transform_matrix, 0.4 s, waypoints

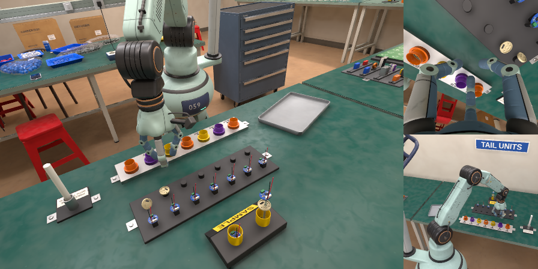R 404 -312 65, 0 0 -100, 14 -99 0, 34, tips 0 -25 146, 22 12 147, -21 13 147. Base. Camera 853 -441 439, -72 40 -57, 54 84 -9
matrix: 0.991 0.136 0.001 0.404 0.136 -0.991 0.000 -0.312 0.001 0.000 -1.000 0.065; gripper: 0.034; thumb: 0.000 -0.025 0.146; index: 0.022 0.012 0.147; middle: -0.021 0.013 0.147
base: 0.000 0.000 0.000

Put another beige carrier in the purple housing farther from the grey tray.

matrix: 0.944 -0.329 0.009 0.476 -0.329 -0.944 -0.002 -0.357 0.010 -0.002 -1.000 0.060; thumb: 0.000 -0.024 0.146; index: 0.022 0.013 0.147; middle: -0.022 0.013 0.147
